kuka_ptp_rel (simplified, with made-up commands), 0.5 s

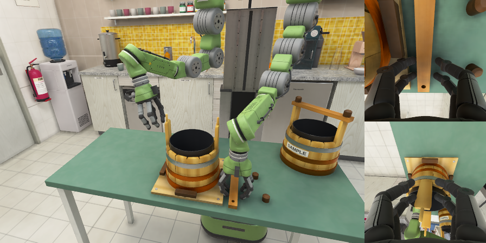R joints 31 -8 79 40 82 -148 -142, 498 -349 1031, 13 31 -94, -99 3 -13, 40, tips 19 -28 146, 18 28 147, -18 28 146, -18 -28 146. L joints -25 43 -4 44 150 99 82, 577 -37 817, 0 0 -100, 4 100 0, 37, tips 18 27 146, 18 -26 146, -18 -27 146, -18 26 146. Torso joints 790. Base. Camera 1165 -73 1370, -88 -22 -43, -23 97 -4

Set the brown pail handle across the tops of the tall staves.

R: GRIP(39.5)
L: PTP_REL {A1 0.07, A2 0.57, A3 -0.48, A4 -0.87, A5 0.46, A6 -1.05, A7 0.39}
L: GRIP(28.7)
L: SET_thumb({thumb_x 0.0, thumb_y -5.3, thumb_z 0.5})
L: SET_index({index_x 0.0, index_y 5.3, index_z -0.1})
L: SET_middle({middle_x 0.0, middle_y 5.8, middle_z -0.7})
L: SET_ring({ring_x 0.0, ring_y -4.7, ring_z 0.2})
